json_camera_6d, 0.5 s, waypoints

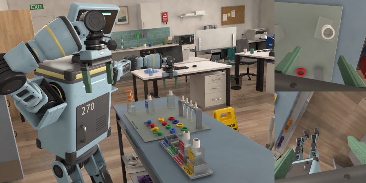R -127 -23 847, 9 96 25, -48 26 -83, 110. L 258 -31 1916, 8 96 25, 99 -11 8, 76. Base. Camera 1515, -9 -96 -25
{"right": {"position": [-0.127, -0.023, 0.847], "rotation": [0.870, 0.050, -0.490, -0.485, 0.263, -0.834], "gripper": 0.110}, "left": {"position": [0.258, -0.031, 1.916], "rotation": [-0.107, -0.242, 0.964, 0.991, -0.106, 0.083], "gripper": 0.076}, "base": [0.000, 0.000, 0.000]}

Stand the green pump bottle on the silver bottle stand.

{"right": {"position": [-0.127, -0.024, 0.847], "rotation": [0.870, 0.049, -0.490, -0.485, 0.262, -0.834], "gripper": 0.110}, "left": {"position": [0.262, -0.023, 1.962], "rotation": [-0.097, -0.249, 0.964, 0.992, -0.099, 0.075], "gripper": 0.076}, "base": [0.000, 0.000, 0.000]}
